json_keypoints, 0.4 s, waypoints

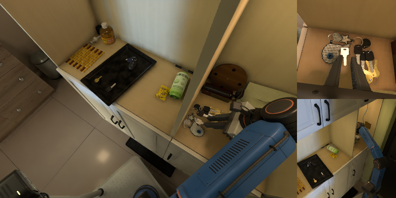R 756 24 42, -10 45 -89, 96 27 3, 22. Camera 453 26 636, 27 38 -88, 76 -64 -5
{"arm": {"points": [768.4, -30.0, 148.4, 736.0, 18.3, 41.4, 776.6, 29.7, 42.5]}}

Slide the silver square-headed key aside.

{"arm": {"points": [771.5, -20.9, 124.5, 735.4, 23.8, 17.5, 771.3, 37.0, 17.7]}}
